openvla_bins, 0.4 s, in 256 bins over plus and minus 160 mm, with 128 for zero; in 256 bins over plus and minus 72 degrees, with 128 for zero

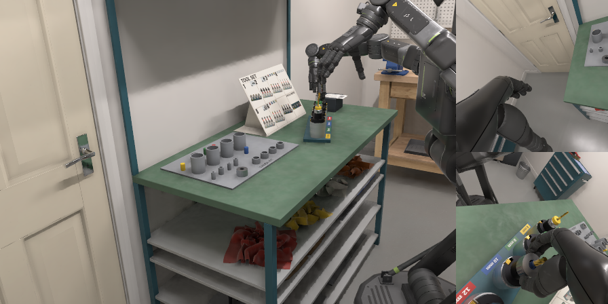R 442 -265 2010, 6 93 37, -3 37 -93, 35, tips 15 21 124, 24 71 125, 6 71 125, -10 43 56, -22 42 51. L 309 -204 1141, 5 93 36, 99 -10 11, 96, tips 15 12 123, 21 -106 124, 4 -106 125, -13 -107 122, -28 -104 102. Base. Camera 668, -5 -93 -37

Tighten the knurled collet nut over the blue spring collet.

128 128 127 132 190 153 53 128 128 128 128 128 128 128 128 128 128 128 128 128 128 128 129 128 128 128 128 128 255 128 128 128 128 128 128 128 128 128 128 128 128 128 128 128 128 128 128
